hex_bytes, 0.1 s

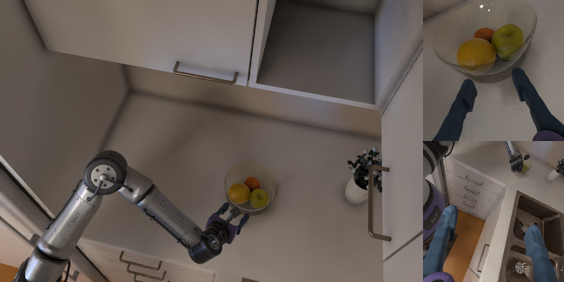R -198 777 -171, 16 59 79, 99 -12 -11, 100. L 74 1081 461, 43 57 70, 85 0 -52, 55. Camera 1136, 0 83 56, 100 0 0

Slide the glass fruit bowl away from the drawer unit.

80080080180080080000083D7FF85B80080080072D
